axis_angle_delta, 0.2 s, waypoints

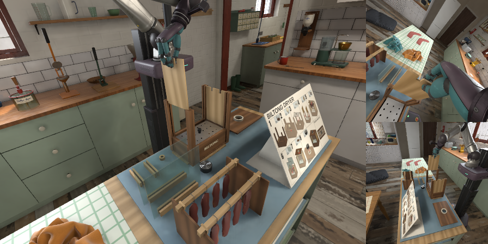R 415 -204 455, 6 -8 -99, -4 -100 8, 0, tips 15 38 124, 24 51 126, 6 52 124, -10 43 56, -22 42 51. Base. Camera 956 -596 597, -68 53 -51, 65 76 -8

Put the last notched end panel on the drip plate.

position: 0.8 0.0 -1.5; rotation: 0.05 -1.00 -0.02 1.3; thumb: 0.7 3.9 -2.3; index: -0.7 -2.5 -1.4; middle: -0.2 -1.8 -1.2; ring: 0.0 0.0 0.0; little: 0.0 0.0 0.0
base: 0.0 0.0 0.0
